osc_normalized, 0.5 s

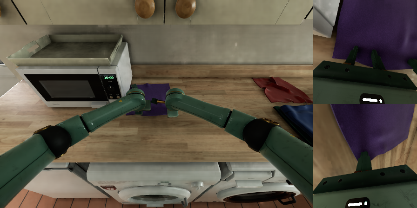R 600 -73 928, 52 1 -85, 85 7 52, 0. L 601 84 928, 53 0 -85, 1 -100 1, 40. Base. Head 0 46. Camera 118 0 1464, 70 0 -72, 0 -100 0

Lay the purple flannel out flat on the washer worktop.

[-0.386, -0.047, -0.001, 0.043, 0.054, -0.060, 1.00, -0.361, -0.041, -0.007, 0.001, 0.060, -0.004, 0.27, 0.000, 0.000, 0.000, 0.000, 0.000]
